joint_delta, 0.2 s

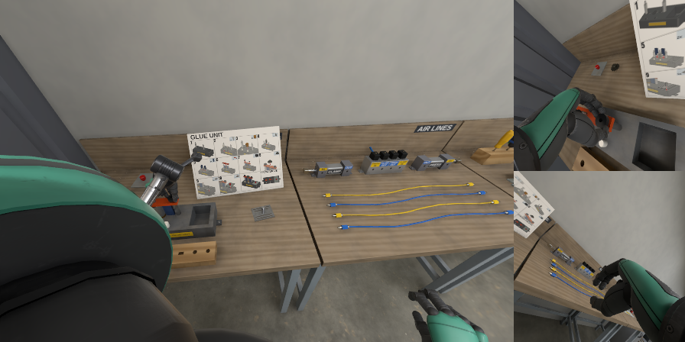R joints 20 74 -79 131 -66 -54 109, 365 -168 184, 70 11 -71, 65 31 69, 19, tips 15 30 124, 24 64 125, 6 64 125, -10 40 66, -22 39 59. L joints -19 25 32 117 -2 -94 63, 278 561 165, 0 1 -100, -8 -100 -1, 23, tips 15 -28 124, 23 -66 125, 6 -67 125, -9 -40 63, -21 -40 57. Torso joints 418. Base. Head 34 40. Camera 73 48 667, 63 44 -64, 56 -83 0

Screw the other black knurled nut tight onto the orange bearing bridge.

R499500500501499499500501r500500500l500500500 L455506528516564566419485t501489497i500505499m500506498r500500497l500500498 B500500500 E500500
